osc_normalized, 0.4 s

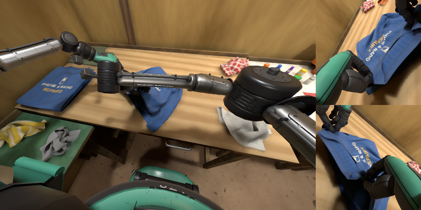R 435 175 923, 10 -1 -100, 99 -10 10, 0, tips 16 45 121, 20 60 125, 4 60 124, -13 58 122, -28 58 109. L 547 330 910, 5 -8 -100, -58 81 -9, 0, tips 15 -49 120, 17 -56 125, 3 -56 125, -13 -51 122, -28 -52 109. Base. Head 11 46. Camera 140 16 1268, 57 14 -81, 20 -98 -3

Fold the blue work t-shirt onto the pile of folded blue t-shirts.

[0.012, -0.018, 0.049, 0.003, -0.002, -0.030, 1.00, 0.000, 0.000, 0.000, 0.000, 0.000, 0.000, 0.000, 0.000, 0.000, 0.000, 0.000, 0.000, 0.000, -0.008, 0.000, 0.023, -0.012, 0.099, -0.002, -0.001, 0.048, 1.00, 0.000, 0.000, 0.000, 0.000, 0.000, 0.000, 0.000, 0.000, 0.000, 0.000, 0.000, 0.000, 0.000, 0.000, 0.000, 0.000, 0.000, 0.000, 0.000, 0.000]
